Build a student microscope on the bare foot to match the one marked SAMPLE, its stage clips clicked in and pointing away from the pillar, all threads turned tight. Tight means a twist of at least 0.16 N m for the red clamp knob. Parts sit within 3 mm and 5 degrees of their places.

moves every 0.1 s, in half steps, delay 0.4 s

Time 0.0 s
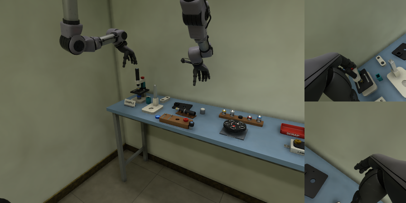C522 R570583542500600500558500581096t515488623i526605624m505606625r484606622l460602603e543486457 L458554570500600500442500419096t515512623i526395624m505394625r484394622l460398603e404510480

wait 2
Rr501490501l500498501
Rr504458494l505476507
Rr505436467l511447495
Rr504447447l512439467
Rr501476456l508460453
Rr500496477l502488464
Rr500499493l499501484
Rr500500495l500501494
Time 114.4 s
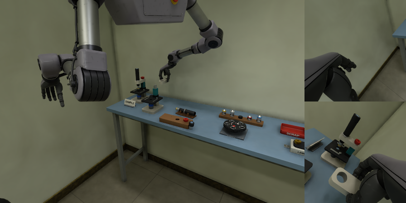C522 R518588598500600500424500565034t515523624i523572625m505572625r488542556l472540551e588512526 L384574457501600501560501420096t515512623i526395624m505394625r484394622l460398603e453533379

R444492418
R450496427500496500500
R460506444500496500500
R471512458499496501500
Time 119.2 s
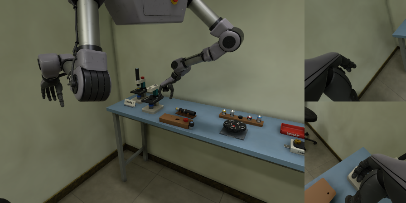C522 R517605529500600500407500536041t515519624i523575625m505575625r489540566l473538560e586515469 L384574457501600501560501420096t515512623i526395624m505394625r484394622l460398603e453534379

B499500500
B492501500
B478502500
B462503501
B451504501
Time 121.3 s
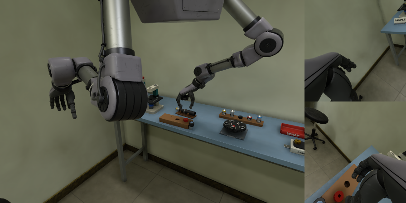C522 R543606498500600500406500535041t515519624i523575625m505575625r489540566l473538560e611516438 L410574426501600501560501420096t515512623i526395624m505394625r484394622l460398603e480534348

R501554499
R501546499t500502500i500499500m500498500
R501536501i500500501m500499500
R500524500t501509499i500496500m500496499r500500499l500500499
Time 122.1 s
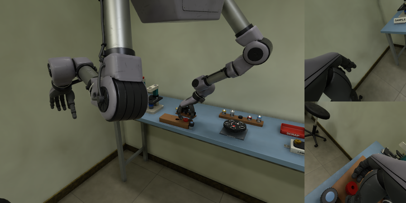C522 R544625497500600500406500535039t515520624i523575625m505574625r489540566l473538560e602524441 L410574425501600501560501420096t515512623i526395624m505394625r484394622l460398603e480534347

Rt500506500i499494500m500494500l500501500
Rt500510500i499494500m500491500
Rt500504500i499495500m500495500
Rt500500499i500498500m500499500
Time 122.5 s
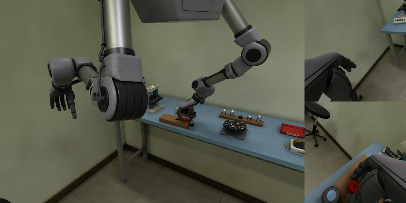C522 R544627497500600500406500535034t515523624i523572626m505572625r489540567l473537560e602525441 L410574425501600501560501420096t515512623i526395624m505394625r484394622l460398603e480534347

Rt502516495i499492498m500493497r500500498l500500499
Rt504532488i499485495m500486494r500500497l500500497
Rt505542480i498479491m500480490
Rt505540481r500500497
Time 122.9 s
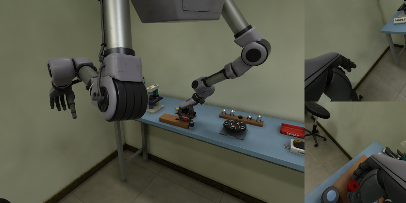C522 R544627497500600500406500535025t515527625i522567626m505566626r489540567l473538560e602525441 L410574425501600501560501420096t515512623i526395624m505394625r484394622l460398603e480534347

Ri498478492m500479490r500500497l500500498
Rl500500498
Rr500500497l500500498
Rt506538482i498480493m500480491l500500498
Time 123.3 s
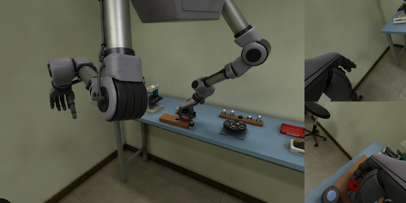C522 R544627497500600500406500535021t515529624i522565625m505566625r489540564l473538557e602525441 L410574425501600501560501420096t515512623i526395624m505394625r484394622l460398603e480534347

R497490506500498500500t506535484i499482493m500482492r500501497l500501498
R490472515500492500500t506533486i499482494r500501497l500501498
R479458536500482500500t505532487i499483494m500483493l500501498
R467452561500470500500t505531487r500501498l500501498
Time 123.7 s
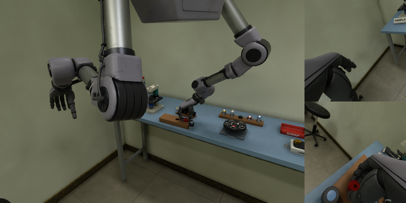C522 R544627497500600500406500535021t514530624i522565625m505566625r489540560l473538555e602525441 L410574425501600501560501420096t515512623i526395624m505394625r484394622l460398603e480534347

R455448581500460500500i499484494m500484493
R448446588500454500500r500501499l500501499
R445448590499454501500
R446448592499454501500
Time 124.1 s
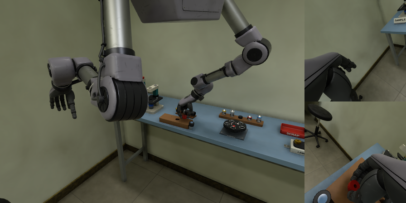C522 R540620503500600500403500526021t515529624i522565625m505566625r488541557l473539552e604525449 L410574425501600501560501420096t515512623i526395624m505394625r484394622l460398603e480534347

R448448593500454500500
R449450589500456500500t505532486i499483494m500483492r500501500
R448450588500456500500
R446448592500454500500
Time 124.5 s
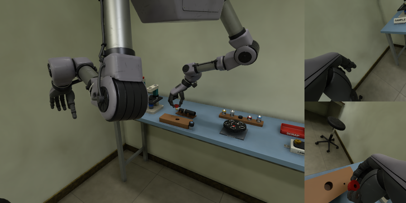C522 R531611519500600500400500497021t515529624i522565625m505566625r488542556l472540551e603528467 L410574425501600501560501420096t515512623i526395624m505394625r484394622l460398603e480534347

R446448592499454499500
R445448590499454499500
R449452583500458500500t505533486i499482494
R454458576501462499500
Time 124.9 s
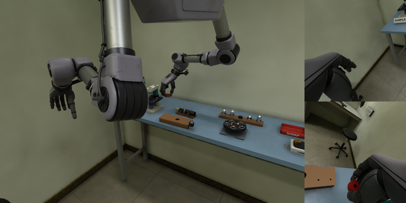C522 R519599539500600501407500463021t515529624i522565625m505566625r488543556l472540551e590532490 L410574425500600501560501420096t515512623i526395624m505394625r484394622l460398603e480534347

R461468567501466499500
R470486550501476499500
R481498532501484499500
hold
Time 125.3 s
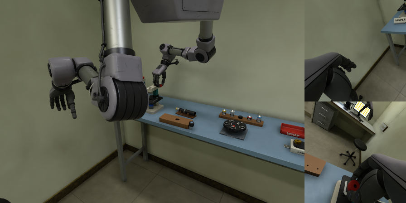C522 R507587561499600500427500431021t515529624i522565625m505566625r488543556l472540551e559529513 L410574425500600501560501420096t515512623i526395624m505394625r484394622l460398603e480534347

R499502501500498500500
hold
hold
hold
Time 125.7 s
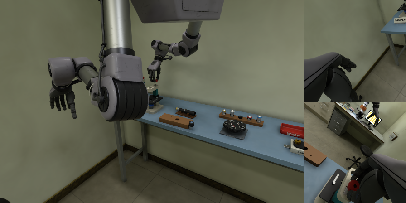C522 R501584570499600500440500420021t515529624i522565625m505566625r488543556l472540551e546524520 L410574426500600501560501420096t515512623i526395624m505394625r484394622l460398603e480534347

R501508501500500497500
R501516501499500496500
R500518500
R499516499499500499500
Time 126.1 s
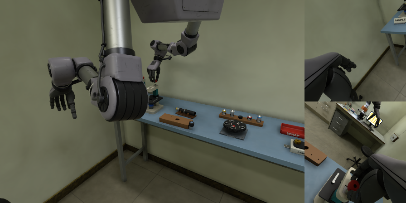C522 R501584570499600500440500420021t515529624i522565625m505566625r488543556l472540551e546523520 L410574425501600501560501420096t515512623i526395624m505394625r484394622l460398603e480534347

R500512500t504532486m500483493
R499510501
hold
hold
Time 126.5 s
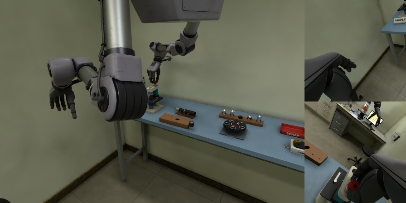C522 R501588570501600499440500420021t515529624i522565625m505566625r488543556l472540551e543523521 L410574425501600501560501420096t515512623i526395624m505394625r484394622l460398603e480534347

hold
R499502499501526501500t502517495i499491498m500491497
R497502497504554502500t500499500i500499500m500499500
R499502496504582502500t500501500i500499500m500499500
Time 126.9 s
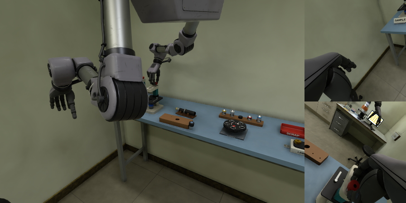C522 R501589570501600499440500420021t515529624i522565625m505566625r488543556l472540551e542522521 L410574425501600501560501420096t515512623i526395624m505394625r484394622l460398603e480534347

R499502499501602501500t500501500m500499500
R499502499500608503500i500499500
R499502499501610501500t501505499i500497499r500497510l501498508
R499500499501612501500t501510498i500495499m500496499r500497508l501498507
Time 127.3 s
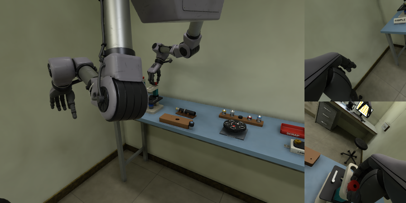C522 R501589570501600501415502447024t515527624i522566626m505566625r488543556l472540551e555528515 L410574425501600501560501420096t515512623i526395624m505394625r484394622l460398603e480534347

R499500501501610501500t501513497i499492498m500494498r500499503l500499503
R499500501503612503500t502514497r500500497l500500498
R499500501504612502500
R499498501503612500500t502512497r500500497l500500498
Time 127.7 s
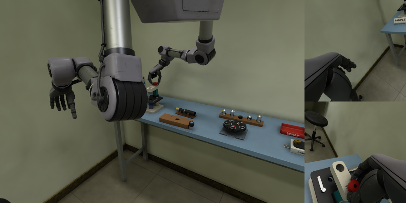C522 R500590570502600500403502525024t515527624i522566626m505566625r489540563l473538557e568535499 L410574425501600501560501420096t515512623i526395624m505394625r484394622l460398603e480534347

R499498501501614499500t501511497i499494498m500496498r500501497l500501498
R500500503501612499500t501509498l500501498
R500500503501610499500t501508498i500495499m500497499r500501498l500501498
R500498503503612497500t501509498r500501499l500501498
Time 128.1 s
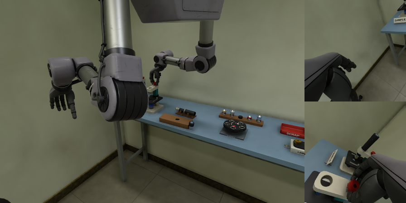C522 R500590570500600499454501589022t515528625i522566626m505565625r489541560l473538555e559542483 L410574425501600501560501420096t515512623i526395624m505394625r484394622l460398603e480534347

R501498501503612497500t501512497i499494499m500496499r500501499
R501498501501610499500r500501499l500501499
R503498503500606497500t501508498i500495499m500497499
R501498501500590497500t501503500i500499500m500499500
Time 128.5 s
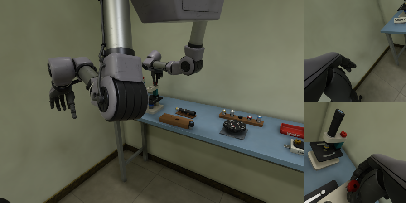C522 R500590570499600499525501597023t515527625i522565626m505565625r488542557l473539552e545542480 L410574425500600501560501420096t515512623i526395624m505394625r484394622l460398603e480534348

R503498500499564499500t501500500i500501500m500501500r500499501l500499501
R503498500499512499500t501499500i500501500
R501500501499462499500i500501500m500501500
R500502500500422500500t500500499i500502500m500502500
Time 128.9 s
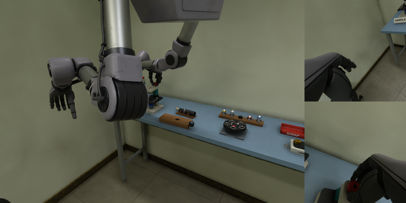C522 R500590570500600501590500543024t514527625i522565626m505565625r488543556l472540551e524534493 L410574425500600501560501420096t515512623i526395624m505394625r484394622l460398603e480534347

R499500499500400500500t500498500i500504500m500504500
R500500497500390500500t500496500i501505500m500504500r500499502l500499502
R501500499500388500500r500499505l500499504
R501500499500388500500t500499500r500498506l500499505
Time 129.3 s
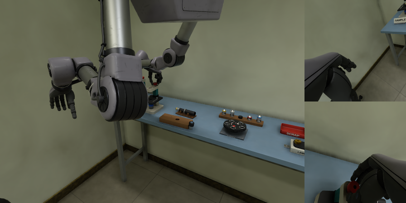C522 R500589571500600500586500552027t515525625i522566626m505566625r488542557l472539552e525534492 L410574425501600501560501420096t515512623i526395624m505394625r484394622l460398603e480534347

R499500499500386500500r500499506l500499505
R499498499500388503500
R500498500500388503500t500501500r500500503
R500498500500390503500l500500501
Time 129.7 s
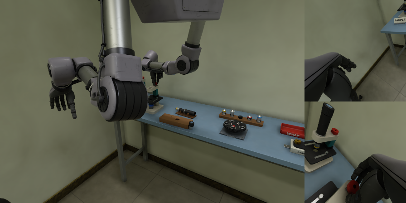C522 R500590570501600500511500599035t515521625i523572626m505571625r489541561l473538556e545542479 L410574425501600501560501420096t515512623i526395624m505394625r484394622l460398603e480534347

R499498499499388501500
R500498500499388501500
R500498500499388501500
R500496500497388503500
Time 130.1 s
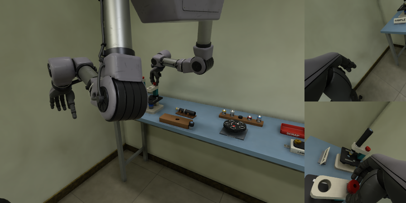C522 R500590570501600500434501575034t515522625i523572626m505571625r489540566l473537559e563541486 L410574425501600501560501420096t515512623i526395624m505394625r484394622l460398603e480533347

R500496500497388503500
R500496500499390501500
R499498499499392501500t500502500i500496500m500498500
R497498500496408501500t500506500i499493500m500495500
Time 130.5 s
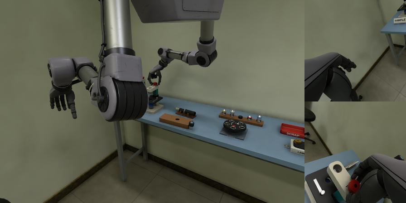C522 R501590570502600501400502501034t515523625i523572626m505571625r489540566l473538559e567533504 L410574425501600501560501420096t515512623i526395624m505394625r484394622l460398603e480533347

R499496501497432500500m500495500
R499496499499462499500t500501500i500497500m500499500
Rt500506498i500495498m500498499r500500499
Rt501513496i499493497m500495497r500500497l500500498
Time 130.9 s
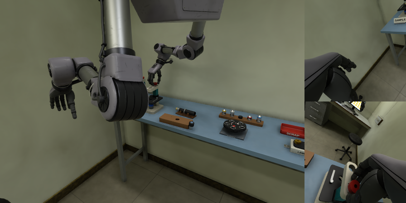C522 R501590570500600501427501431029t515524625i522569626m505569625r489540566l473538559e549526518 L410574425500600501560501420096t515512623i526395624m505394625r484394622l460398603e480534347

R500500500t502517495i499492497m500493497
Rt502519494i499491497m500493497r500500497l500500497
Rt502520494r500500497
R499498499500512500500i499490497m500492497l500500498
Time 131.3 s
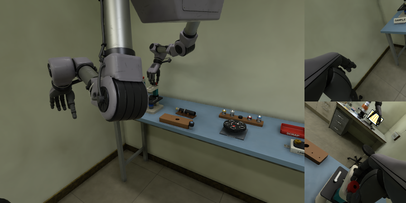C522 R501589570501600500440501420024t515526624i522565625m505566625r489540566l473538559e543523520 L410574425501600501560501420096t515512623i526395624m505394625r484394622l460398603e480534347

R499500499501538501500t503520494r500500497l500500498
R497500500501566501500r500501497l500500498
R499500501500590500500
R499500501501606501500r500501497l500501498
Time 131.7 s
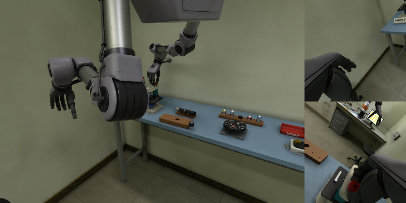C522 R501590570501600500439501421022t514528624i522564625m505565624r489540562l473538556e543523520 L410574426501600501560501420096t515512623i526395624m505394625r484394622l460398603e480534347

R499500501501612501500
R499500501500610503500
R499500501501610501500t502519494r500501499l500501498
R499500501501612501500
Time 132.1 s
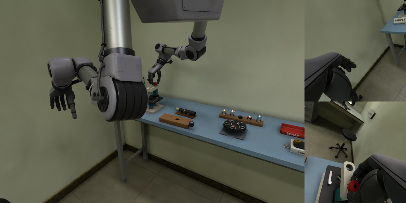C522 R501590570502600500406502465022t515528624i522564625m505565624r488541558l473538554e557529514 L410574425501600501560501420096t515512623i526395624m505394625r484394622l460398603e480534347

R499500501501608501500
R500500503503608500500
R500500503501612499500
R500500503500610497500
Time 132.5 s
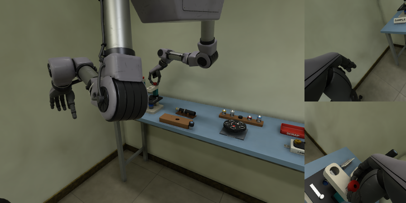C522 R500590570501600500411501546022t515528624i522565625m505565624r488542556l473539552e568537497 L410574425501600501560501420096t515512623i526395624m505394625r484394622l460398603e480534347

R501500504500610497500t502518495m500493498r500501500l500501500
R503500503501612499500
R503500503501612499500
R503500503500612497500
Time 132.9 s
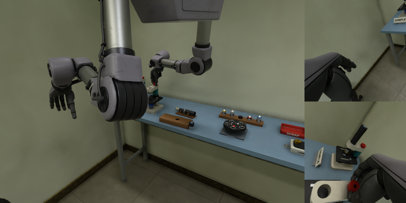C522 R500590570499600500473500596022t515528624i522565625m505565624r488542556l472539551e557542481 L410574425500600501560501420096t515512623i526395624m505394625r484394622l460398603e480534348

R503500503500610497500t501517495i499491498m500494498
R503500500500598497500t501509498i500496499m500497499
R503500500499580499500t501500500i500501500m500501500
R503500500500538500500t501499500
